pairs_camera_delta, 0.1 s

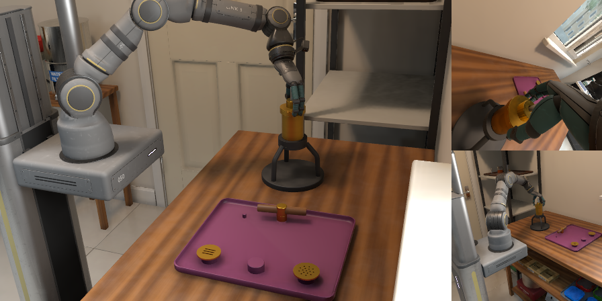R 168 -110 1264, 5 91 42, 19 40 -89, 64, tips 13 1 104, 18 78 105, 3 78 106. Base. Camera 636, -5 -91 -42

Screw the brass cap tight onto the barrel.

position x=-2 y=+0 z=+1 rotation rx=-1.8 ry=-30.9 rz=-14.4 grip=+6 thumb thumb_x=+0 thumb_y=-4 thumb_z=+0 index index_x=+0 index_y=+2 index_z=+0 middle middle_x=+1 middle_y=+3 middle_z=+0 | base forward=+0 left=+0 turn_left=+0.0
